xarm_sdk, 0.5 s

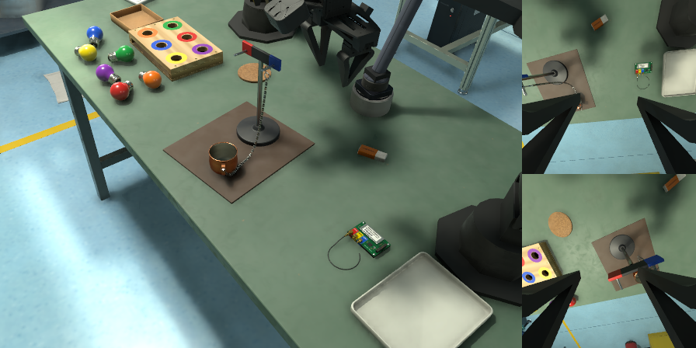R 280 -57 281, 5 -3 -100, 2 100 -3, 66. L 291 206 296, -5 0 -100, -3 100 0, 65. Camera 697 737 707, -34 -63 -70, -90 44 3
right.set_servo_cartesian([280.4, -56.5, 281.1, -178.4, 2.8, 179.0])
right.set_gripper_position(850)
left.set_servo_cartesian([290.9, 206.1, 295.6, 179.9, -2.6, -178.3])
left.set_gripper_position(843)

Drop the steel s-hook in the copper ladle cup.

right.set_servo_cartesian([259.2, -100.0, 284.3, -178.4, 3.0, 179.4])
left.set_servo_cartesian([308.4, 134.9, 290.8, 185.8, -5.7, -169.2])
left.set_gripper_position(527)
